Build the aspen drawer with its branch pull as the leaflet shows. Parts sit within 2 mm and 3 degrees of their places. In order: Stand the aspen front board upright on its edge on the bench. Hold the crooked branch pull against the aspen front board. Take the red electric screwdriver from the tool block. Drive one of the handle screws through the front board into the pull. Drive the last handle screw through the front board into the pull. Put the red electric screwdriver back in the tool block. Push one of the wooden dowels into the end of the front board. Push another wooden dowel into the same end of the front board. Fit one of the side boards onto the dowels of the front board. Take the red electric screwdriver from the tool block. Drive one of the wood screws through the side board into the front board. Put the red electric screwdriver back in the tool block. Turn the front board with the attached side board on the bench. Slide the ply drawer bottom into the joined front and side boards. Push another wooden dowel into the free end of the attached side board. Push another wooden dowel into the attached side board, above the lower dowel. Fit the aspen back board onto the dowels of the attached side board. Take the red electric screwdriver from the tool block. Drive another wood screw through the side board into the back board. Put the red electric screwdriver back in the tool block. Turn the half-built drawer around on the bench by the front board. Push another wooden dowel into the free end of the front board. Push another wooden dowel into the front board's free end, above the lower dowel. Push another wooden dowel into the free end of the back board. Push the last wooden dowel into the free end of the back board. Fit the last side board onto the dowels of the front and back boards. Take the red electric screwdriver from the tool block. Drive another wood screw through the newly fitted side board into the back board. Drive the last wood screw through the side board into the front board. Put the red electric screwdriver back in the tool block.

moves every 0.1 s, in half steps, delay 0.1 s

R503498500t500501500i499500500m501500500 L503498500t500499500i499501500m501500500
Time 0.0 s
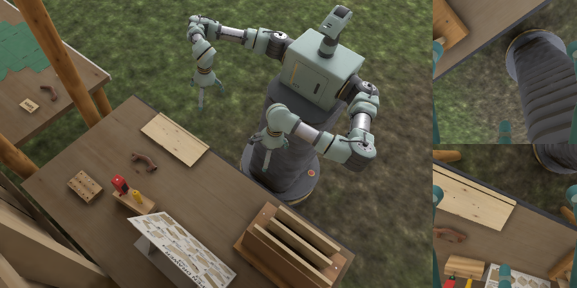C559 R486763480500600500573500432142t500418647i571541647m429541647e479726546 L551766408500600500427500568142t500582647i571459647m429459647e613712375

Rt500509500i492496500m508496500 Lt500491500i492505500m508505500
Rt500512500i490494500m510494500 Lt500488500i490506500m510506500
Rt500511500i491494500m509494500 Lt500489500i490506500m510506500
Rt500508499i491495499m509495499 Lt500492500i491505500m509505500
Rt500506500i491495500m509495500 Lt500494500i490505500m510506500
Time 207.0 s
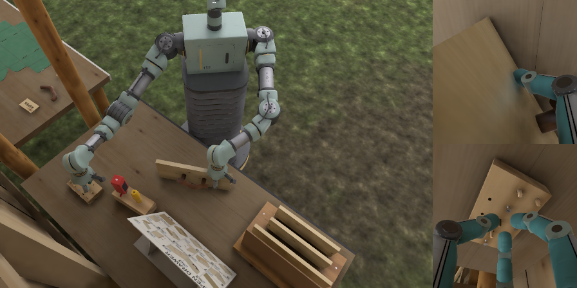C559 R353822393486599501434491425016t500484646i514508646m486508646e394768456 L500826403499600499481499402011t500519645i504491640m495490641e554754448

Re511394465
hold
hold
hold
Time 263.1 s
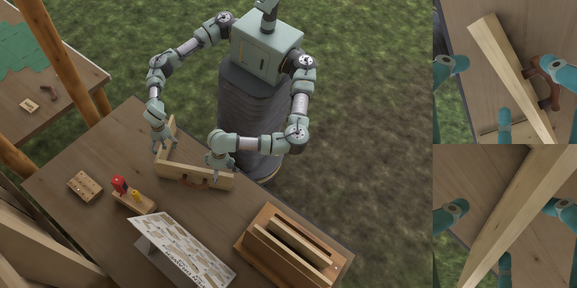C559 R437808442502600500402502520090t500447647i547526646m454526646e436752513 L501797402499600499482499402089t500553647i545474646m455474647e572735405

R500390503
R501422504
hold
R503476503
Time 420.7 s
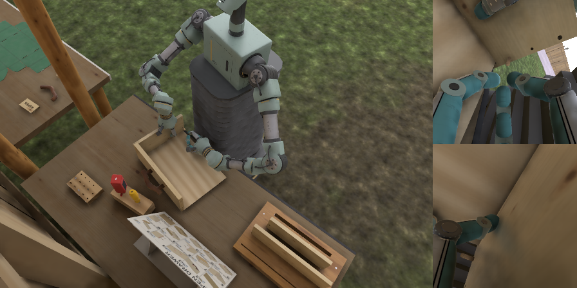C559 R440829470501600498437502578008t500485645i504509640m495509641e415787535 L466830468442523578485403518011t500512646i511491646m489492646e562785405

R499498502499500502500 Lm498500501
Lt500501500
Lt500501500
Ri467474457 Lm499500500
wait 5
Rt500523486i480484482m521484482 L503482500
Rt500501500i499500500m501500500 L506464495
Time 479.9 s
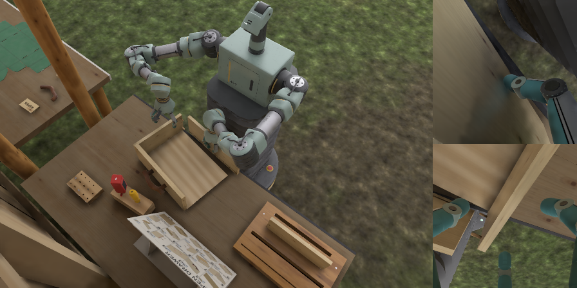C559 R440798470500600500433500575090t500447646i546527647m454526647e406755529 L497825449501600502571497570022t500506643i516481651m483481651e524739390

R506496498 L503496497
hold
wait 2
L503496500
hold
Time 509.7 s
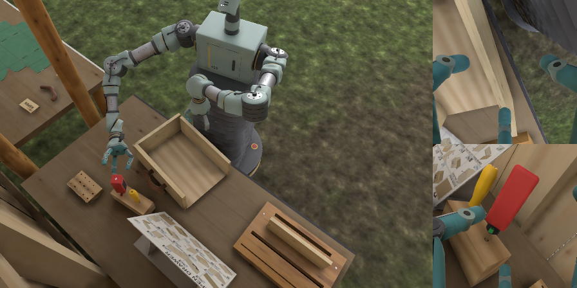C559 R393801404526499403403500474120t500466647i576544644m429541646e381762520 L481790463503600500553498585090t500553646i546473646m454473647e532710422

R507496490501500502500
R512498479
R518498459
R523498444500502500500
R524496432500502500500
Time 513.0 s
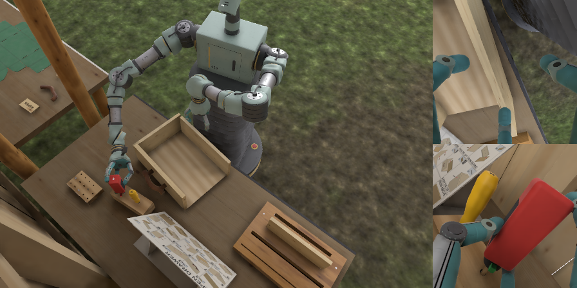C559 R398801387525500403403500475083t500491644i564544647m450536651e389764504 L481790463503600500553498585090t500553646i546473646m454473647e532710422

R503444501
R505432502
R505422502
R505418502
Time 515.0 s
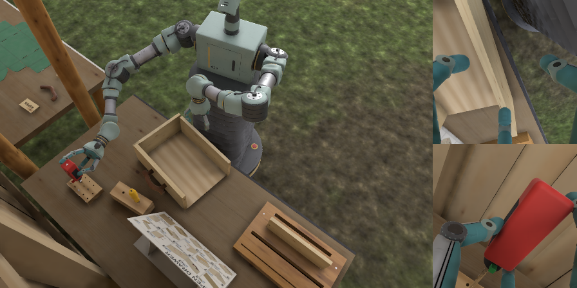C559 R355788393460498408408496540083t500491644i564544647m450536651e384763513 L481790463503600500553498585090t500553646i546473646m454473647e532710422

hold
hold
hold
hold
R507496501
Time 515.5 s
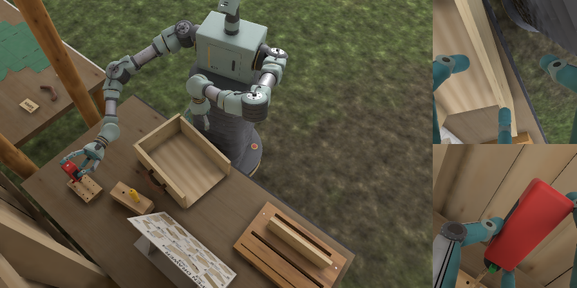C559 R355789393460498409409495540083t500491644i564544647m450536651e385764513 L481790463503600500553498585090t500553646i546473646m454473647e532710422

R509500500
R511508499
R513512499
R510514498
R508512498
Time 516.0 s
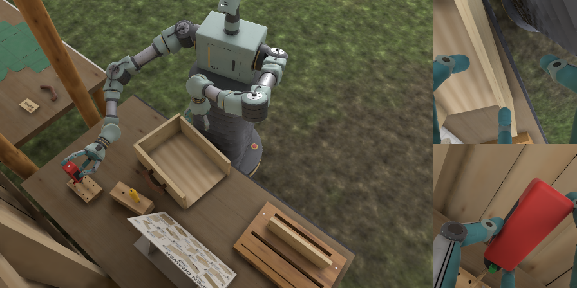C559 R355791392460498409409495540083t500491644i564544647m450536651e385765512 L481790463503600500553498585090t500553646i546473646m454473647e532710422

R506510499
R505510502
R505506502
R503504503
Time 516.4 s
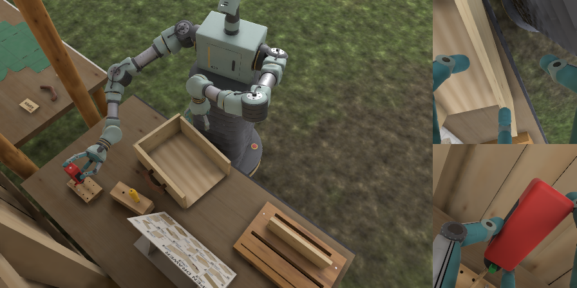C559 R356793392460498409409495540083t500491644i564544647m450536651e386767511 L481790463503600500553498585090t500553646i546473646m454473647e532710422

hold
hold
hold
hold
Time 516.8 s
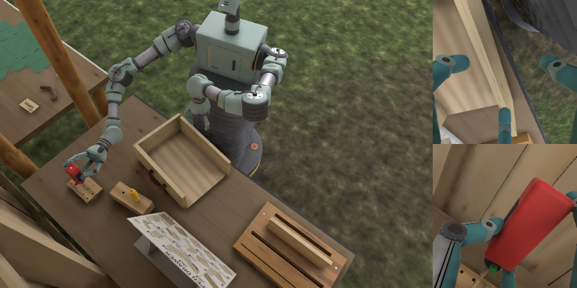C559 R356793392460497409409495540083t500491644i565544647m451536651e386768511 L481789463503600500553498585090t500553646i546473646m454473647e532710422

hold
hold
hold
hold
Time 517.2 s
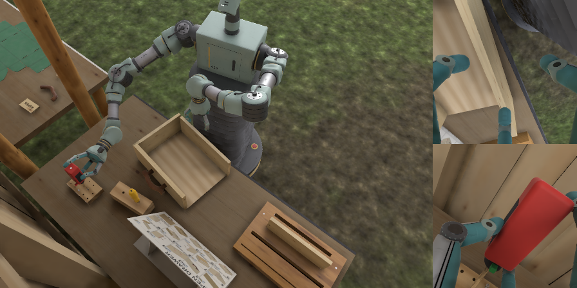C559 R356794392460497409409495540083t500491644i565544647m451536651e387768511 L481790463503600500553498585090t500553646i546473646m454473647e532710422

hold
hold
hold
hold
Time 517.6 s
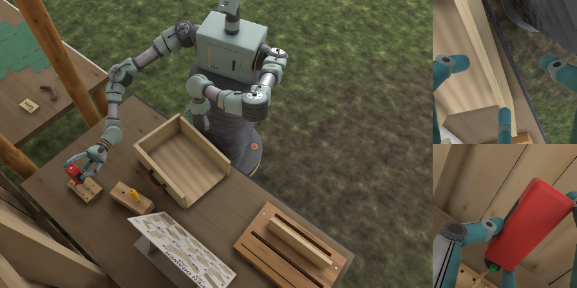C559 R356794392460497409409495540083t500491644i565544647m451536651e387768511 L481790463503600500553498585090t500553646i546473646m454473647e532710422

hold
hold
hold
hold
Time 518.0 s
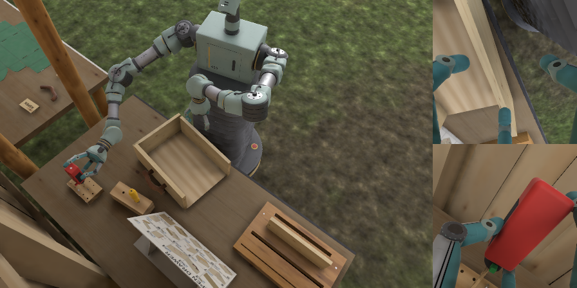C559 R356794392460497409409495540083t500491644i565544647m451536651e387768511 L481790463503600500553498585090t500553646i546473646m454473647e532710422

hold
hold
hold
hold
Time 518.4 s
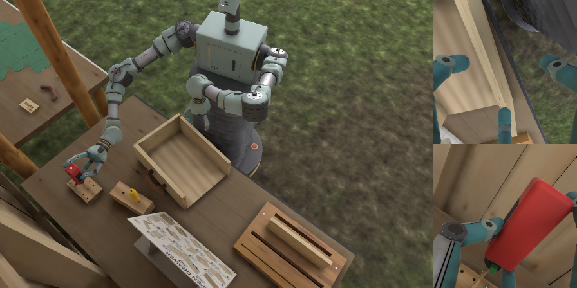C559 R356794392460497409409495540083t500491644i565544647m451536651e387768511 L481790463503600500553498585090t500553646i546473646m454473647e532710422

hold
hold
hold
hold
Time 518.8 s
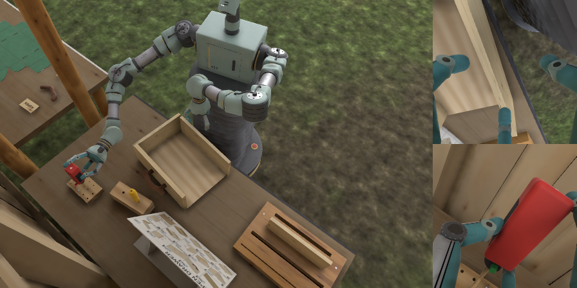C559 R356794392460497409409495540083t500491644i565544647m451536651e387768511 L481790463503600500553498585090t500553646i546473646m454473647e532710422

hold
hold
hold
hold
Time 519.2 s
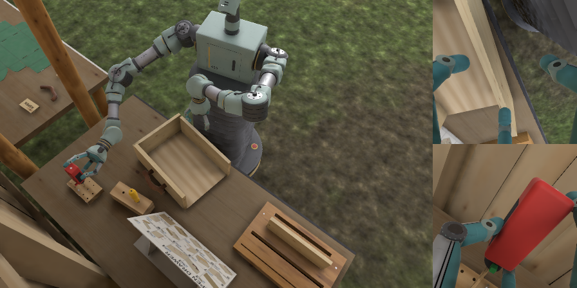C559 R356794392460497409409495540083t500491644i565544647m451536651e387768511 L481790463503600500553498585090t500553646i546473646m454473647e532710422

hold
hold
hold
hold
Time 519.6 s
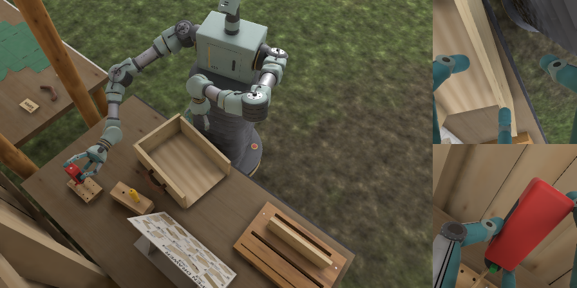C559 R356794392460497409409495540083t500491644i565544647m451536651e387768511 L481790463503600500553498585090t500553646i546473646m454473647e532710422

hold
R503496503 L505498498500492500500
R503492503 L506500495500480500500
R503486501 L510502489500462500500
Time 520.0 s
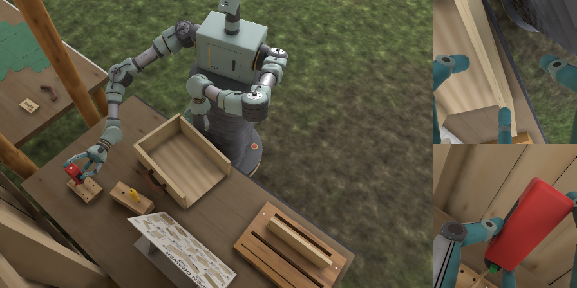C559 R356794392460497409409495540083t500491644i564544647m451536651e387768511 L481790463503600500553498585090t500553646i546473646m454473647e532710422

R503478501 L514504483498444501500
R503470501 L516506477498432501500
R503462503 L518506476498424501500
R503458503 L520506476498420501500
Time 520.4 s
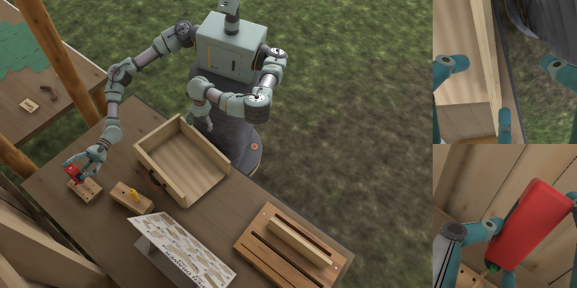C559 R356793392460498409409495540083t500491644i564544647m451536651e386767511 L482790461503600500532499595090t500553646i546473646m454473647e535712421

R503456503500500500500 L520506476498418501500
R503452503 L519506474498418501500
R504448509503500497500 L518506472498418501500
R502446528507502486500 L517506475498418501500
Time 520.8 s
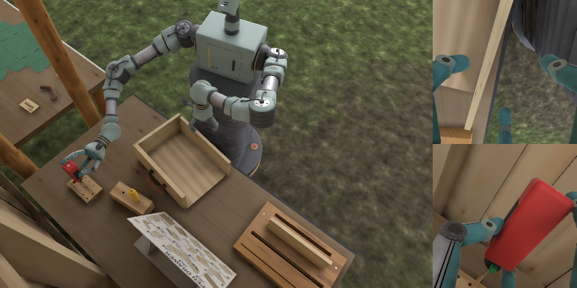C559 R356787392460498409409496540083t500491644i564544647m451536651e384764513 L485792457503600501491499600090t500553646i546473646m454473647e540715418

R501444550513502474500 L516506473498418501500
R502452581518506459500 L517506475498420501500
R504464604527508448500 L519506474498418501500
R509480617534514440500 L519506474498420501500
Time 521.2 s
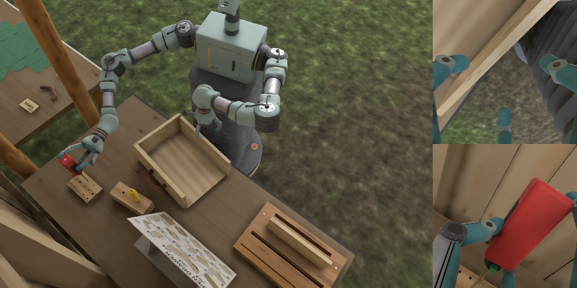C559 R356780397459507409409503542083t500491644i564544647m451536651e379755519 L487793452502600501451500587090t500553646i546473646m454473647e544718416

R515494623541520440500 L519506474498418501500
R523510622544528442500 L519506474498418501500
R529522621546532446500 L518508472498418501500
R534532618548538452500e495436528 L518506472498418501500e521518497
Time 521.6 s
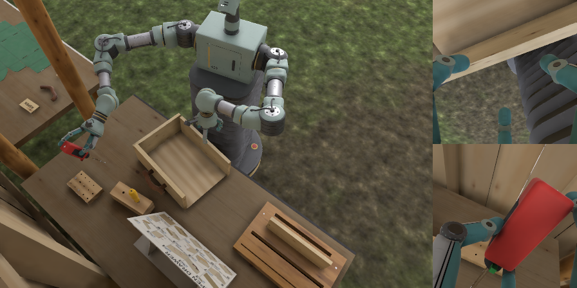C559 R356779415457535417417521552083t500491644i564544647m451537651e374740532 L489794449501600502419500559090t500553646i546473646m454473647e549722415

R536536618550542455500 L518506472498418501500e532528492
R539540619549546458500 L518506472498418501500
R542542617550548460500 L518506472500418500500
R544544616549552462500 L518506472500418500500
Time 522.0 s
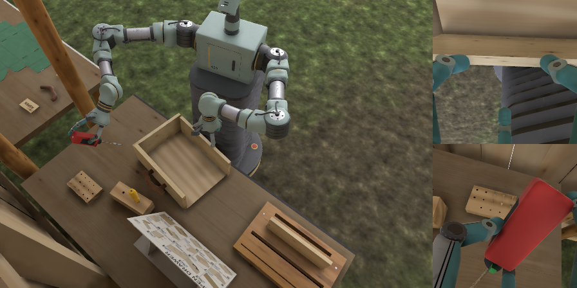C559 R361786433455564438436525573083t500491644i564544647m451537651e373732537 L491795444500600501402500521090t500553646i546473646m454473647e554725414

R546542615548554465500 L518508472500420500500
R548542614547556468500 L518506472497420499500
R551540615548556469500 L518508472497420499500
R552540615546558470500e508474470 L519506474497420499500
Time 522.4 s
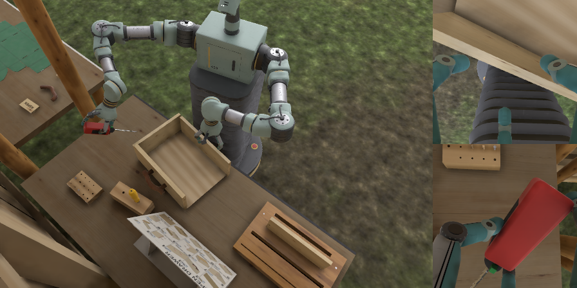C559 R367794451457584468462515591083t500491644i564544647m451537651e374727536 L494797440500600501402500479090t500553646i546473646m454473647e559729413

R555538616544560471500e507478473 L517506475498424501500
R560538616541562470500e507478477 L515504480498436501500
R560538618541564470500e504488485 L512504483498450501500
R565538618539564469500e500506496
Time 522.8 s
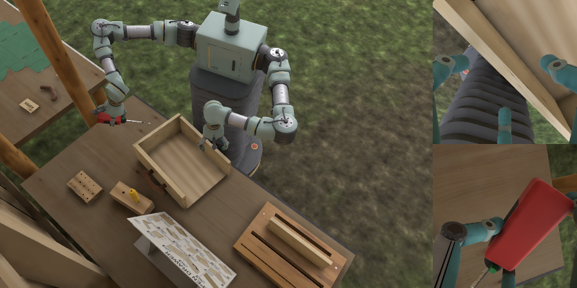C559 R375800469466594500491497600083t500491644i564544647m451537651e375724534 L496798436500600500418500443090t500553646i546473646m454473647e562733413

R567538617537564470500e497518503
R571540617535566471500e493532519 L504498500500494500500
R575542620534566469500e492540530
R579546620532566468500
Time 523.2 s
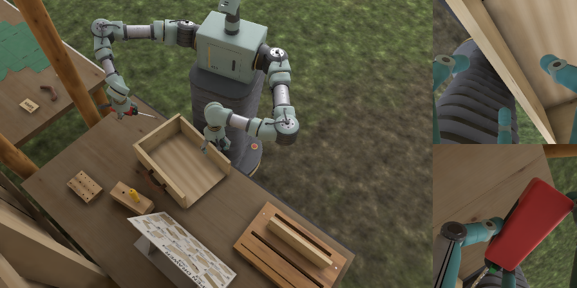C559 R385807487486596526521478595083t500491644i564544647m451536651e374725535 L496798434500600500426500432090t500553646i546473646m454473647e563734413

R584548620529566467500
R587552618524564467500e493554571
R588554616523562468500e496554579 L503498501
R583550600519556469500
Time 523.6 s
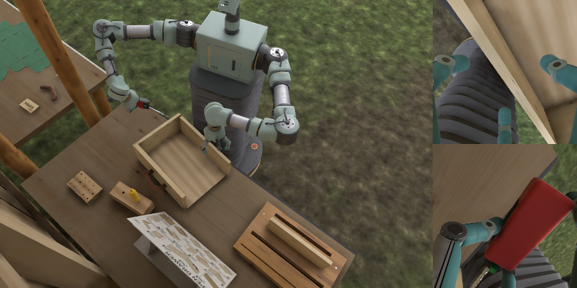C559 R398815505513591540545459579083t500491644i564544647m451536651e373732544 L497798434500600500427500432090t500553646i546473646m454473647e564734413

R576540580514548474500
R561526547509534481500
R549514520506520489500
R533506500
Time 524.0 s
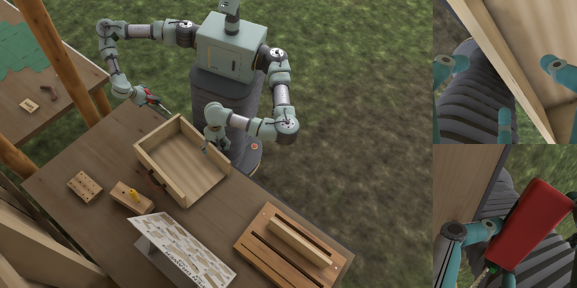C559 R410822519537584541557445561083t500491644i564544647m451536651e373739555 L497798434500600500427500432090t500553646i546473646m454473647e564734413

R523500492
hold
hold
hold
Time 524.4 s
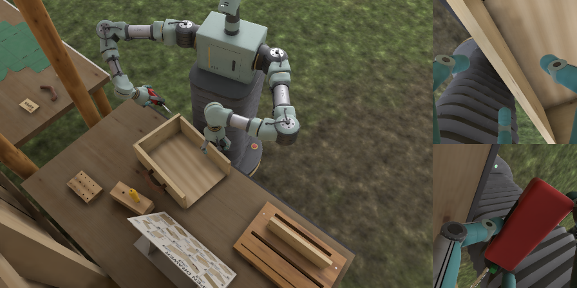C559 R414823519541582540558443558083t500491644i564544647m451536651e373740554 L497798434500600500427500432090t500553646i546473646m454473647e564734413

hold
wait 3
R502496499
hold
R500496500
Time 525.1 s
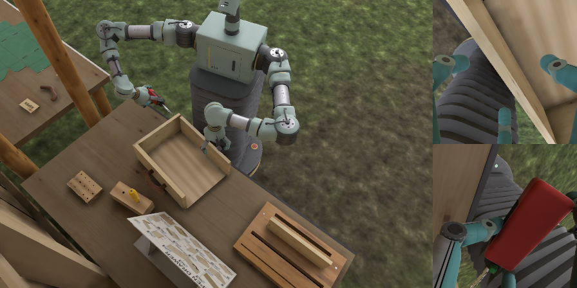C559 R414823518541582540558443558083t500491644i564544647m451536651e373740553 L497798434500600500426500432090t500553646i546473646m454473647e564734413

hold
hold
R503496501
hold
hold
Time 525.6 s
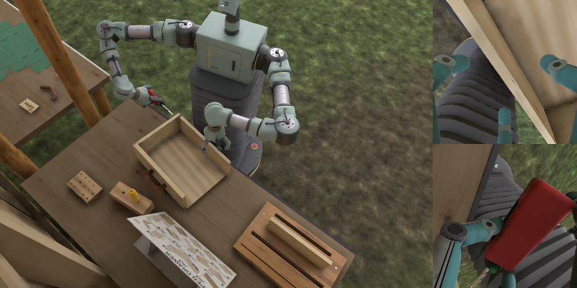C559 R414823518541582540558443558083t500491644i564544647m451536651e373740553 L497798434500600500427500432090t500553646i546473646m454473647e564734413

L506510504t500491500i493505500m507504500
L510528507t500488500i490506500m510506500
L511560510t500488500i490506500m510506500
L511588510t500488500i490506500m510506500
L508610507t500488500i490506500m511506500
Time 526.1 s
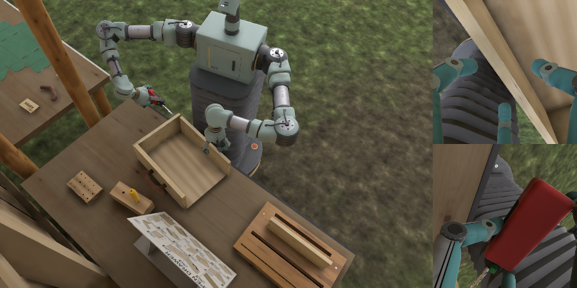C559 R414823518541582540558443558083t500491644i564544647m451536651e373740553 L497803435500600500427500432068t500541646i537479647m463479647e564736413

L506620504t500488500i490506500m511506500
L503612503t500488500i490506500m511507500
L503594503t500488500i490506500m511507499
L503568503t500488500i490506500m511507499
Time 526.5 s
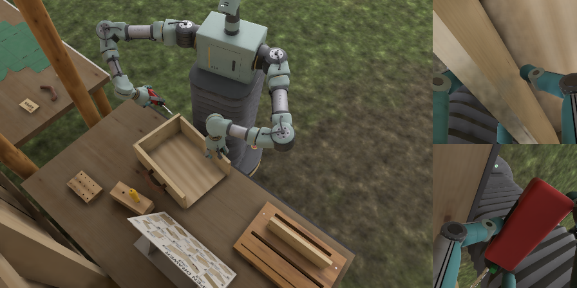C559 R414823518541582540558443558083t500491644i564544647m451536651e373740553 L498820435500600500427500432040t500526647i526485647m475486647e564747413

L503548501t500488500i489506500m511506500
L503534501t500495500i489506500m509505500
L503528501t500492496i490506495m510506495
L503526501t500474483i472517477m528518476
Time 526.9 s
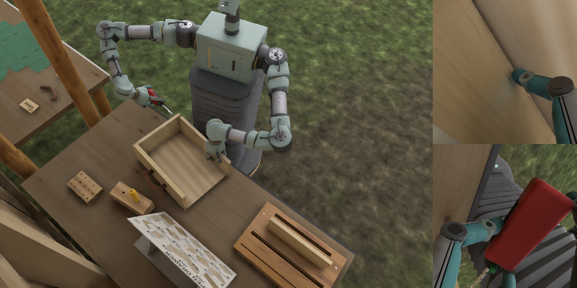C559 R414823518541582540558443558083t500491644i564544647m451536651e373740553 L498828435500600500426500432018t500518648i514490647m486491647e563754414

L503524501t500461468i462524456m538525455
L504526500t500459464i465526456m535526455
L505528502500500500500t500458464i465526454m535526453
Lt500459465i465526455m535526454
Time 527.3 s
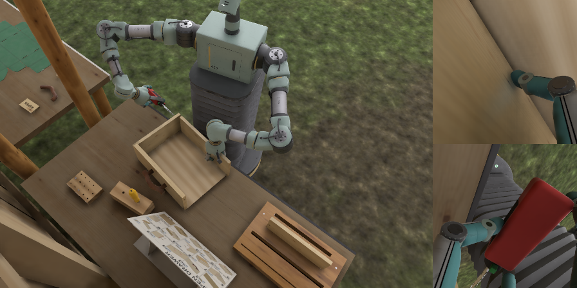C559 R414823519540582540558443558083t500491644i564544647m451536651e373740553 L498829435499600499427499432008t500515645i505491641m495491641e563755414

hold
hold
Lm535527454
L505528502
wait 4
R501496497
R503496497
R504496494
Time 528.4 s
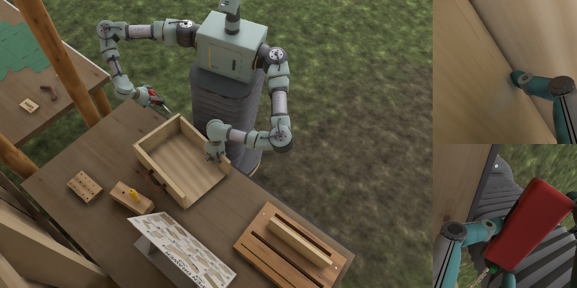C559 R414823518540582540558443558083t500491644i564544647m451536651e373740553 L497829435499600499426499432008t500515645i505491641m495491641e563755414

R507498490
R508498488
R509498487
R508498488
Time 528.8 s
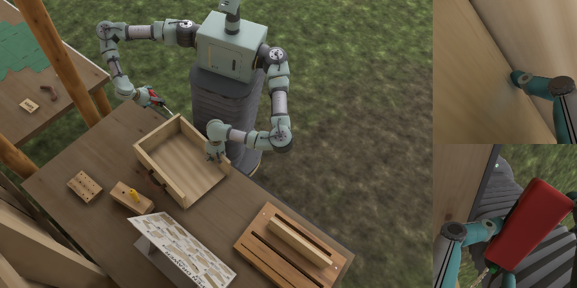C559 R415823517540582540558443558083t500491644i564544647m451536651e373740552 L497829435499600499426499432008t500515645i505491641m495491641e563755414

R508496490
R507496490
R507496492
R507496492
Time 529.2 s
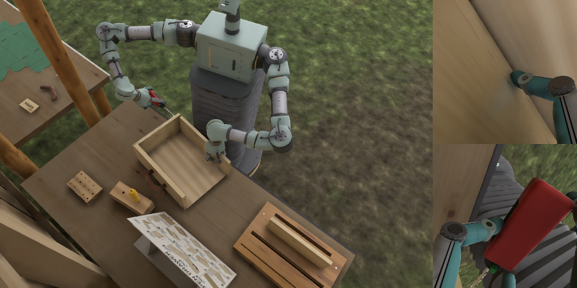C559 R416823516540582540558443558083t500491644i564544647m451536651e373740550 L497829435499600499426499432008t500515645i505491641m495491641e563755414

R507496492
R507496492
R509496491
R509496491
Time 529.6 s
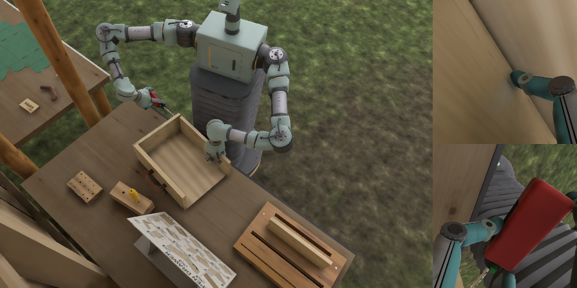C559 R417823515540582540558443558083t500491644i564544647m451536651e373740548 L497829435499600499426499432008t500515645i505491641m495491641e563755414

R510496489
R510496489
R509496491
R507498492
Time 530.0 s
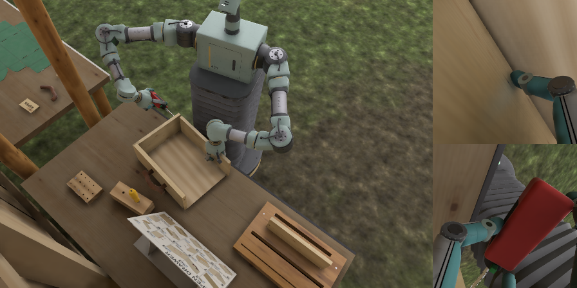C559 R418823513540582540558443558083t500491644i564544647m451536651e373740547 L497829435499600499426499432008t500515645i505491641m495491641e563755414

hold
hold
hold
R502496499
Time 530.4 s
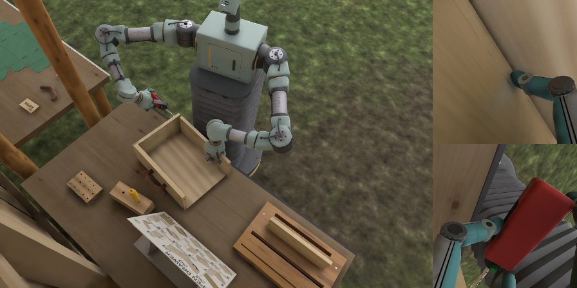C559 R419823513540582540558443558083t500491644i564544647m451536651e373740546 L497829435499600499426499432008t500515645i505491641m495491641e563755414

hold
hold
hold
R506496495
